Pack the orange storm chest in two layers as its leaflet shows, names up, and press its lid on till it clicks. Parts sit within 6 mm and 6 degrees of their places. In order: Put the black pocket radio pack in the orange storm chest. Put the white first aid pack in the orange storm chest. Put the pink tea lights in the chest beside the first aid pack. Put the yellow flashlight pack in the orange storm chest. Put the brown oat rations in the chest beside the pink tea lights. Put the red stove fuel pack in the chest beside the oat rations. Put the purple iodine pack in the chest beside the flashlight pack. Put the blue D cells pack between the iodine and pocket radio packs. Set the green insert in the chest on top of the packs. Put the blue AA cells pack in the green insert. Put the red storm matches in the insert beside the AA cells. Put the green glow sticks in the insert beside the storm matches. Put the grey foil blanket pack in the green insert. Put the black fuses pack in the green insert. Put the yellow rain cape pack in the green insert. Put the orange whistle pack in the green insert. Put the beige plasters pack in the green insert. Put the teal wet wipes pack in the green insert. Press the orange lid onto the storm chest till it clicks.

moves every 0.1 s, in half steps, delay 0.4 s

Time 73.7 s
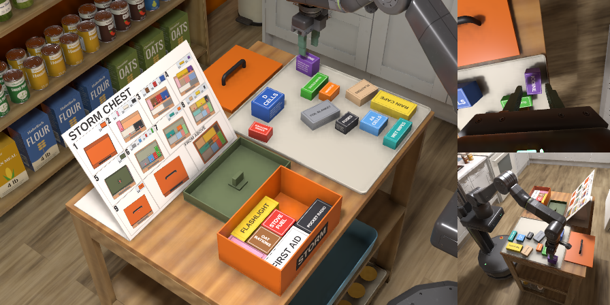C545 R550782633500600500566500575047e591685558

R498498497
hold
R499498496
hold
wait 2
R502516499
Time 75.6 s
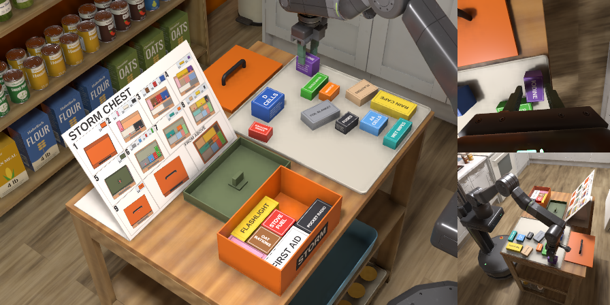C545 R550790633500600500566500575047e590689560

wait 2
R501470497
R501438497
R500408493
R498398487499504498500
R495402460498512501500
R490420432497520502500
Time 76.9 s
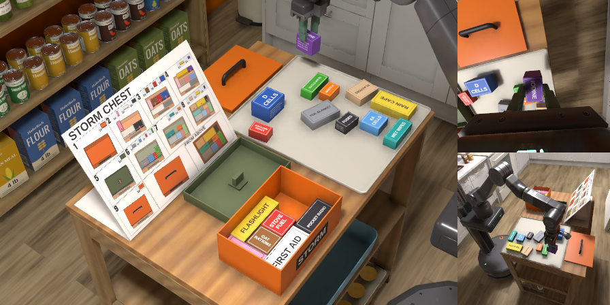C545 R549764625499600499572502569037e595674550

R482496387497536507500
R484498387497536507500
R484498387497534507500
R483498389497534507500
R483498389499536506500
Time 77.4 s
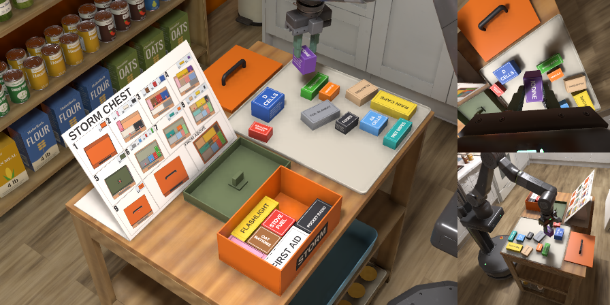C545 R544760596494600498590506543037e598658532

R483498389499536506500
R483498389500534507500
R484498390500536507500
R485498389500536507500
R484498390500536507500
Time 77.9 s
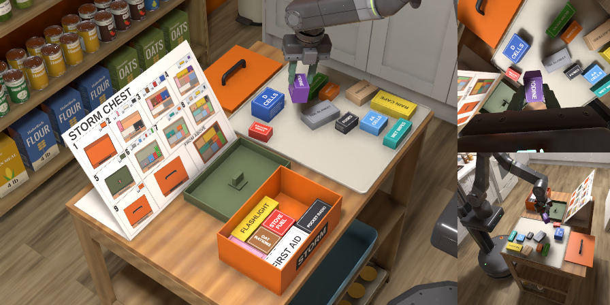C545 R539760567488599499599512511037e602648515

R484498390500534507500
R484498390500536507500
R487498391500536507500
R485498392502536506500
R487500398502534506500
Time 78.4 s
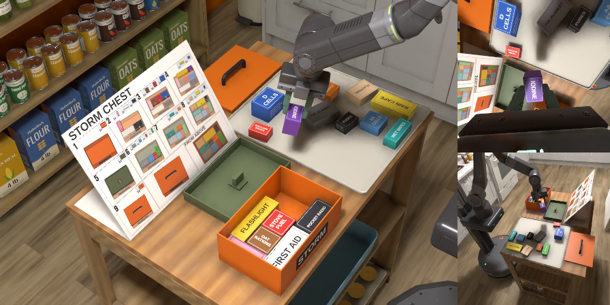C545 R535760537483598505596517478037e607642499

R490508420501526504500
R494512448499518503500
R498508475
hold
hold
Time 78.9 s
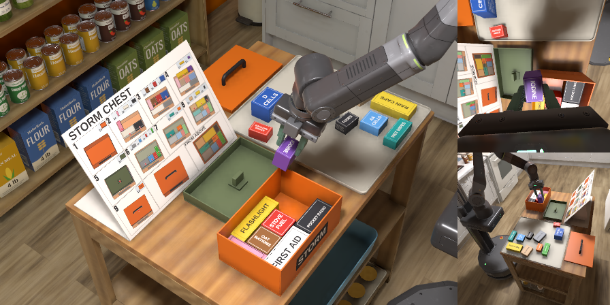C545 R530760508481597513583523449037e608641486

hold
hold
hold
R504500502
R505500504
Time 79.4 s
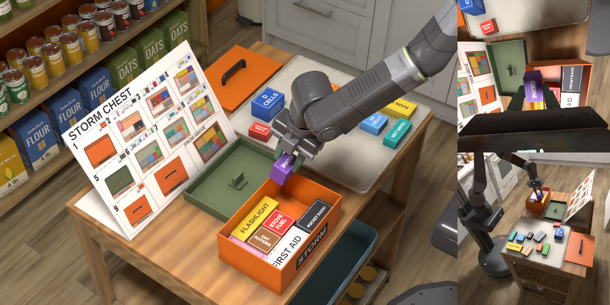C545 R529761501481597514578524443037e607642483

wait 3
R501522502501500502500
R500546500
R500564500
R500568500498500501500
R503564501
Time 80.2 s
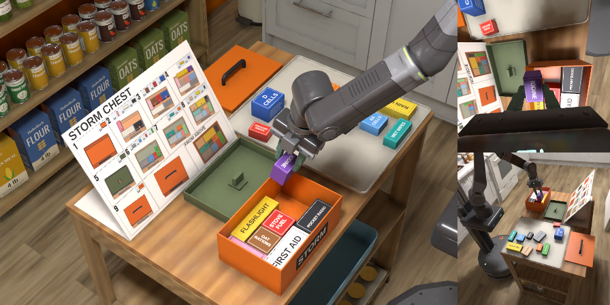C545 R529762501481597514578524443037e607642483

R503552501
R503546501
R501542502
R499532503
R501524504500500500510
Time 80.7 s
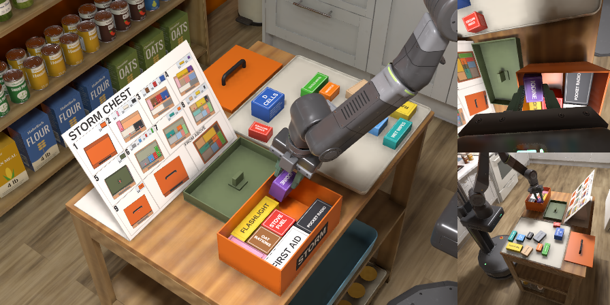C545 R529778501480597514578524443037e596648482

R502512503500500500504
hold
hold
hold
hold
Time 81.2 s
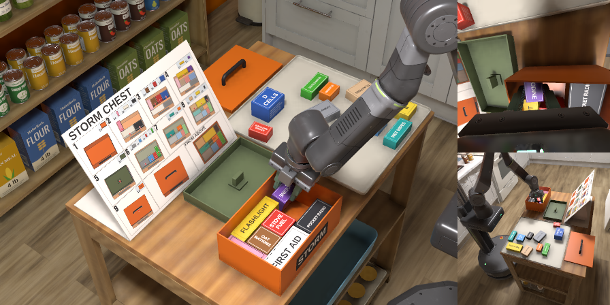C545 R528788502481597514578524442037e588653482

hold
hold
R503492501
R503486501
R503488501
R503496501500500500486
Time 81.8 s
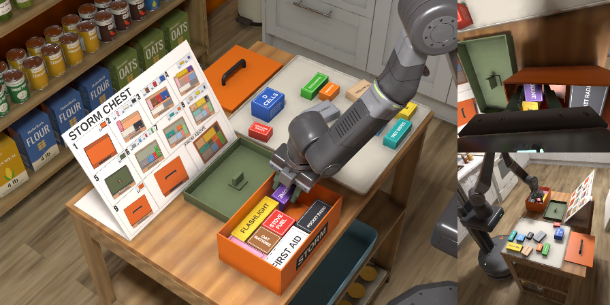C545 R528788502480597514578524443041e587653482

R503506501
R501510502
R496508505
R490502509
R493498507
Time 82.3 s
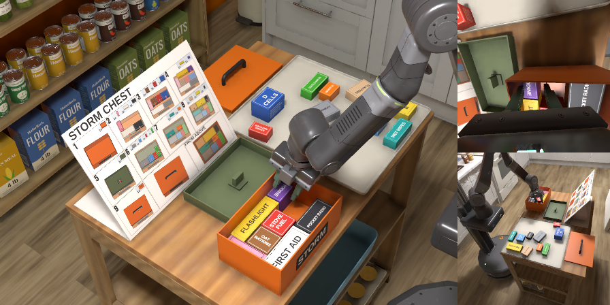C545 R529787502480597514578524443041e589652482

hold
hold
R503470501
R504442499501500502540
R506420498
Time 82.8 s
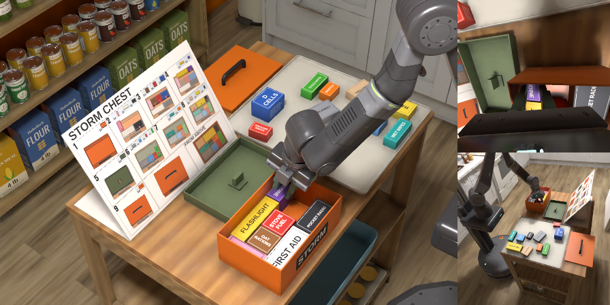C545 R527788503481597514578524442027e586654483

R505418504
R501432526499500498500
R500456553497500495500
R496476583496500493500
R493490601496500493500
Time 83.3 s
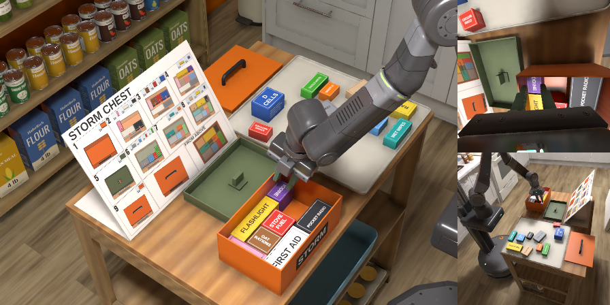C545 R527778503480597515578525443027e594648483

R493496608496502493500
R493498608496502493500
R492498609496500493500
R492500609496500491500
R493500608496500491500
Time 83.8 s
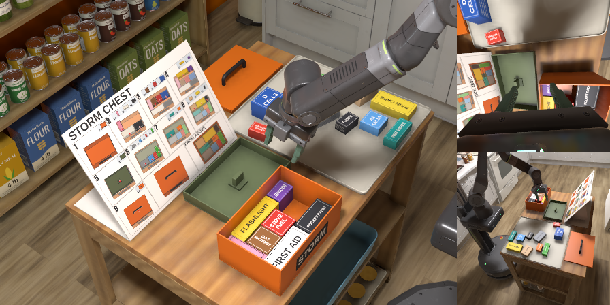C545 R526767519483598511579520442067e599646491

R493498608496500493500
R493498608497500495500
R492502607496500493500
R492510607496500493500
R493520604496500493500
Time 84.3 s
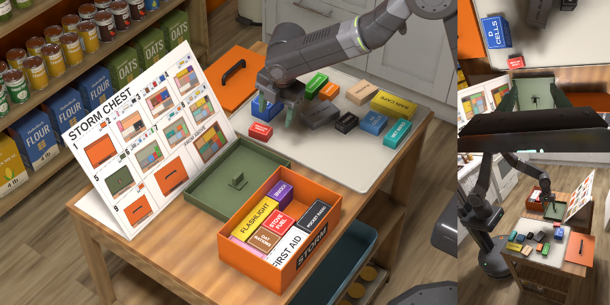C545 R523768548491599506580511441067e592652506

R493538594497500495500
R496554580498500494500
R498556550
R498546523
R501524504
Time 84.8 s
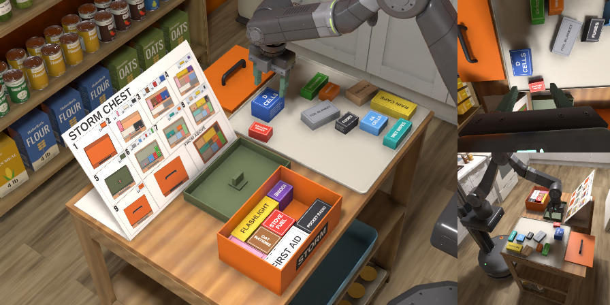C545 R521770577497600501581503441067e584664524

hold
R502498499500500500500
R502498499
hold
hold
